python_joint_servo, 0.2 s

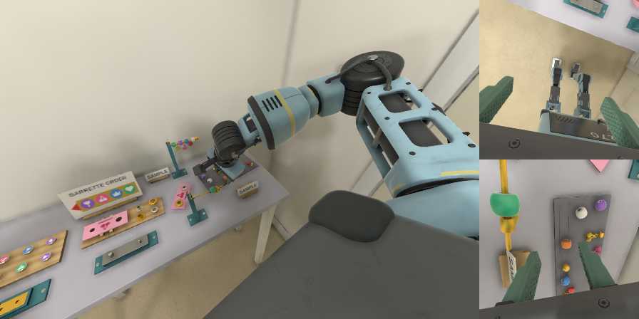R joints 138 45 -125 117 -106 65 -27, 517 -239 940, 36 -9 -93, 91 23 34, 48. L joints 157 39 -86 112 -46 105 -100, 332 154 1240, 0 0 -100, 0 -100 0, 110. Torso joints 427. Base. Head -37 41. Camera 170 -52 1346, 61 -45 -65, -60 -80 0
right.servo_j([2.409, 0.778, -2.173, 2.041, -1.852, 1.136, -0.472])
right.gripper.move(0.048)
left.servo_j([2.741, 0.683, -1.495, 1.954, -0.808, 1.824, -1.745])
left.gripper.move(0.110)
torso.move(0.427)
base.move(0.000, 0.000, 0.000)
head.move(-0.640, 0.707)

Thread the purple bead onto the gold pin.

right.servo_j([2.286, 0.603, -2.113, 1.720, -1.688, 1.190, -0.806])
left.servo_j([2.722, 0.685, -1.490, 1.960, -0.817, 1.821, -1.741])
torso.move(0.431)
head.move(-0.637, 0.705)
